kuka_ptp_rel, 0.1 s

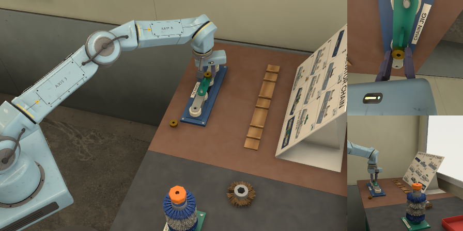R joints -20 76 -48 41 -105 -90 132, 766 77 66, 0 0 -100, -90 44 0, 26. Torso joints 581. Base. Camera 245 -832 1056, 26 61 -75, 87 -49 -10

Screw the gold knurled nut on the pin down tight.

GRIP(0.4)
